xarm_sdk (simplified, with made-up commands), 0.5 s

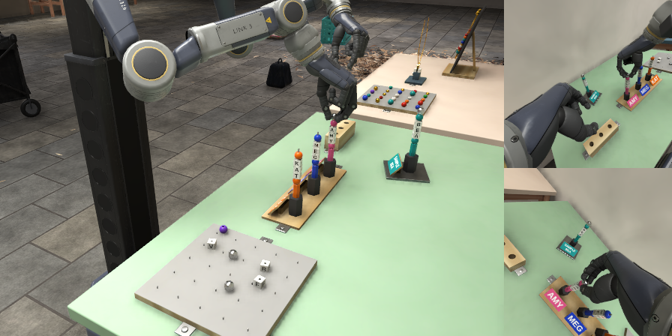R 519 75 147, 0 1 -100, 94 33 0, 7, tips 15 36 124, 24 59 125, 7 57 125, -9 40 59, -21 40 54. L 451 302 205, 1 -41 -91, -93 33 -15, 18, tips 15 -23 124, 15 -71 126, 6 -43 74, -10 -40 66, -21 -39 59. Base. Camera 824 -792 487, -45 76 -47, 86 51 0
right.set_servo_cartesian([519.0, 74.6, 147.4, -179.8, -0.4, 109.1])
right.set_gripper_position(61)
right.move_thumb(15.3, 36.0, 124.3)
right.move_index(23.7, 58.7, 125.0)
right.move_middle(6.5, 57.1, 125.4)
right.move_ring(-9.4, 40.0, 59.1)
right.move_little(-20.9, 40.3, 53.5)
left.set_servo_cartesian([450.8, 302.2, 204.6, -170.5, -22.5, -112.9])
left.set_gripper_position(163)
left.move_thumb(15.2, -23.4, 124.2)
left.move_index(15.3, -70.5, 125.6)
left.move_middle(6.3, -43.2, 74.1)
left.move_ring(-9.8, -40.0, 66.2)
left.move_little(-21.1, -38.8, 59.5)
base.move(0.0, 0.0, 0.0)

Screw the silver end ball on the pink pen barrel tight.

right.set_servo_cartesian([520.4, 75.6, 147.6, -180.3, 0.2, 47.9])
right.set_gripper_position(0)
right.move_thumb(15.8, 44.5, 121.5)
right.move_index(22.9, 54.9, 124.0)
right.move_middle(6.2, 52.4, 123.3)
right.move_ring(-9.9, 41.3, 57.0)
right.move_little(-21.0, 41.3, 51.2)
left.set_servo_cartesian([450.8, 302.4, 204.6, -170.5, -22.5, -112.9])
left.set_gripper_position(160)
left.move_thumb(15.1, -23.0, 124.1)
left.move_index(14.9, -69.9, 124.8)
left.move_middle(6.3, -43.3, 74.3)
left.move_ring(-9.9, -40.0, 65.9)
left.move_little(-20.8, -38.8, 59.5)
base.move(0.1, 0.0, 0.0)
